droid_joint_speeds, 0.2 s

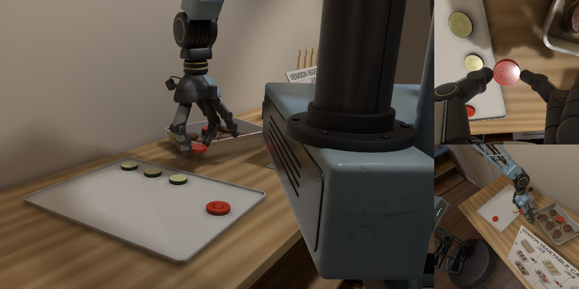R joints -33 47 -3 102 2 31 72, 645 334 89, 2 -2 -100, 72 -69 2, 45, tips 0 -35 176, 30 119 162, 0 33 178, -30 114 165. Torso joints 643. Camera -339 305 398, 95 -2 -31, -2 -100 2

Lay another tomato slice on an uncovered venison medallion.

[0.30, 0.20, 0.14, -0.57, -0.21, 0.33, -0.64, 0.80, 0.000, 0.000, 0.000, 0.000, 0.000, 0.000, 0.000, 0.000, 0.000, 0.000, 0.000, 0.000, 0.000]
